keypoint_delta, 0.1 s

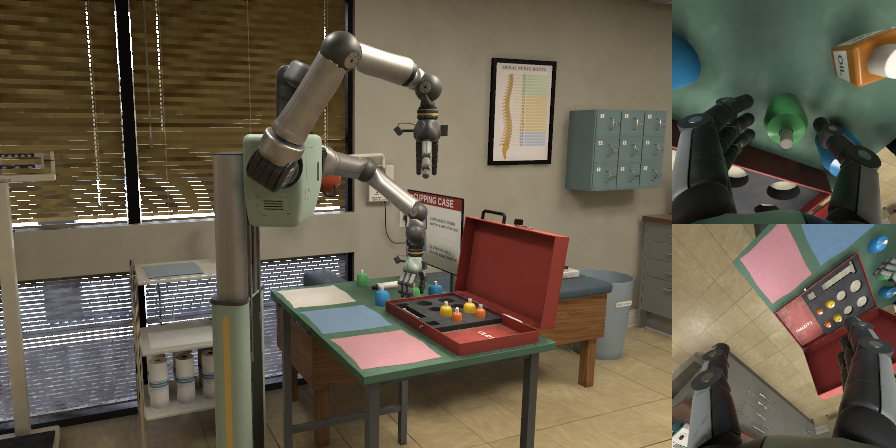R 260 98 1609, 0 100 0, 17 0 98, 126, tips 0 -75 145, 23 74 147, 0 74 147, -23 74 147. L 303 596 2093, 0 100 1, 72 -1 70, 69, tips 0 44 145, 23 -42 146, 0 -43 147, -23 -43 146. Base. Camera 631, 0 15 99, 100 0 0

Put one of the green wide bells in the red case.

R500500500 L500501500498501497504501503t500499500i500502500m500502500r500502500 B500500500
